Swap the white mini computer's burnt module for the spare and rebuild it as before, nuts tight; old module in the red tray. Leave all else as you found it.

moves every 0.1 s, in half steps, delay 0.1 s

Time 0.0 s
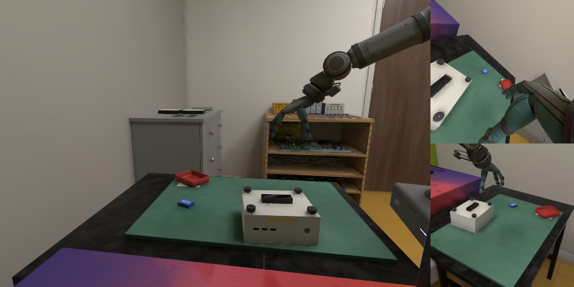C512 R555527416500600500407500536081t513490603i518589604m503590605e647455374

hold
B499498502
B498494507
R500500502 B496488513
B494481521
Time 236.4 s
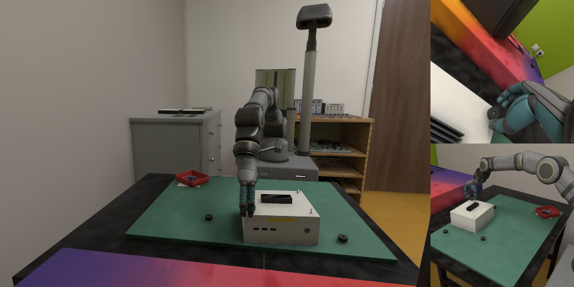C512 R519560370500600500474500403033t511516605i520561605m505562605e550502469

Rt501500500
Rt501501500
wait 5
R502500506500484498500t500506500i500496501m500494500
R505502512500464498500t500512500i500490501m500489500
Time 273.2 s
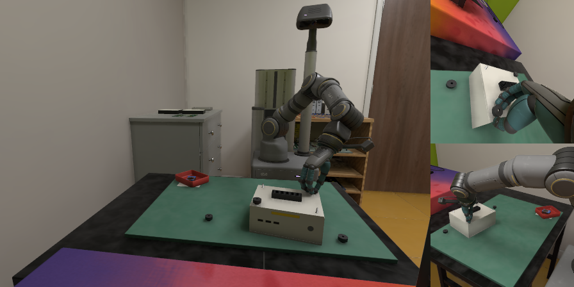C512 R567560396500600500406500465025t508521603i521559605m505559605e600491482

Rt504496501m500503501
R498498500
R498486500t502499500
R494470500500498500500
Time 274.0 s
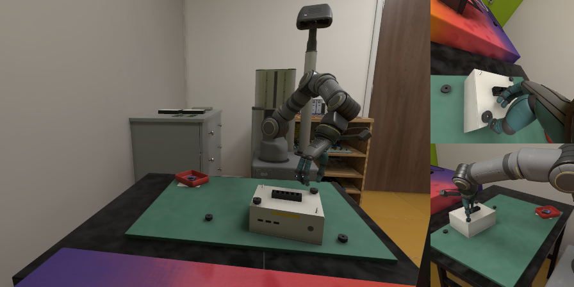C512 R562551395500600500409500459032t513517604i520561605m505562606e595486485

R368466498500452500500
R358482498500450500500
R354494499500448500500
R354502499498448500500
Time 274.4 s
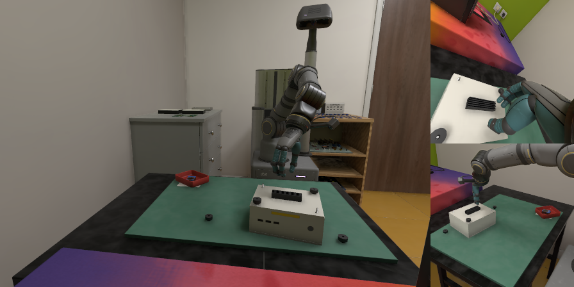C512 R542547395501600500422501437032t513517604i520562605m505562606e583481486

R354508497498448500500
R354516497498448500500
R356528499498448500500
R358542498498448500500
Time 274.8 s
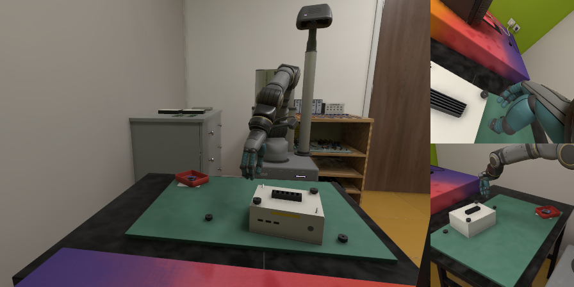C512 R520550394501600500442501418032t513517604i520562605m505562606e568482484

R368558500498448500500
R380576499498450500500
R402594500498452500500
R426604500498456500500
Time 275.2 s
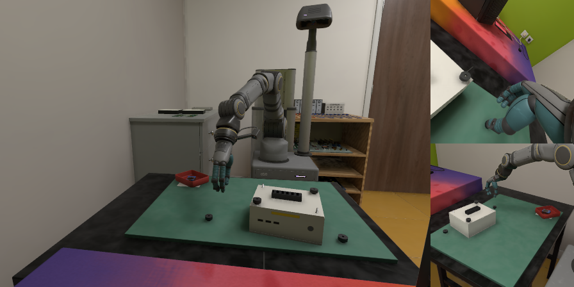C512 R501560394501600501466501406032t513517604i520562605m505562606e550489481

R454592501498468500500
R476570501
R490542501
R496522502500496502500
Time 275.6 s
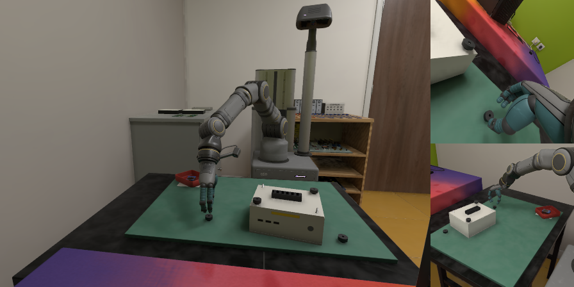C512 R496572394501600500479500402032t513517604i520562605m505562606e540497479

hold
hold
R500500500500500500500
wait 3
R502498500
hold
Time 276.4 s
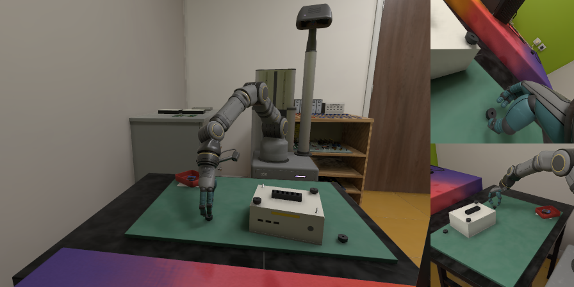C512 R495574394500600500480500402032t513517604i520562605m505562606e540497479

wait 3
R500500500
hold
hold
R500506500
R498510500
R498520500
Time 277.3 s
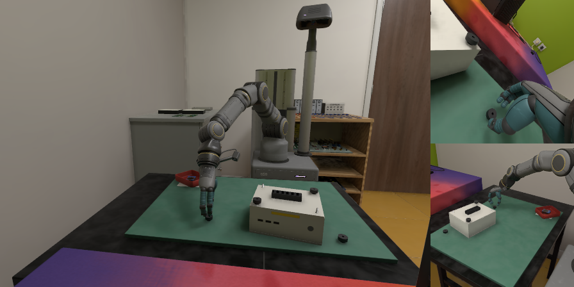C512 R496574394500600500480500402032t513517604i520562605m505562606e540497479

R498524500
R500526500
R500522500
hold
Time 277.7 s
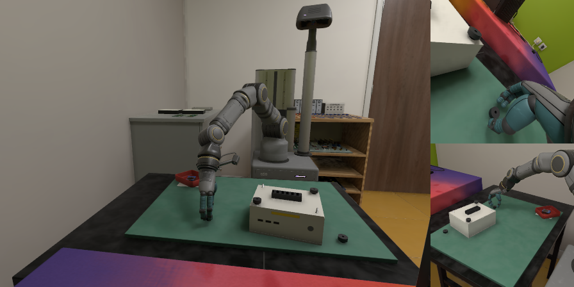C512 R495577394501600500480500402032t513517604i520562605m505562606e539499478

hold
R500502500
hold
hold
R500500500t500505500i500495500m500494500
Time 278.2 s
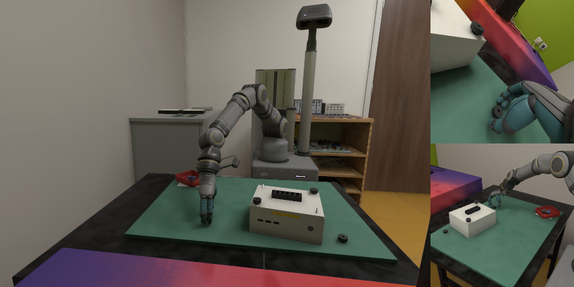C512 R495579394500600500480500402032t513517604i520562605m505562606e538499478

R500502500i500490500
Ri500495500m500494499
Rt500504500i500495500m500495499
Rt500504500m500496500
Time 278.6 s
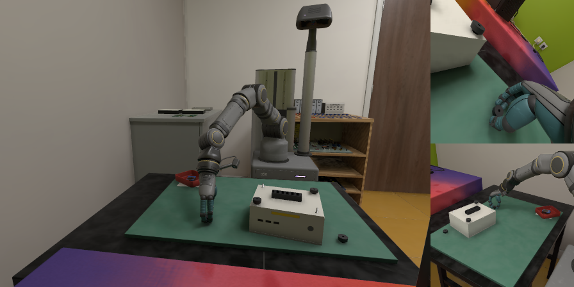C512 R495579394500600500480500402020t513522604i520554605m505555605e538499478

Rt500504500
Rt500501500m500500499
Rt500504499i500498499m500498499
R500496500t501508497i499496498m500496498
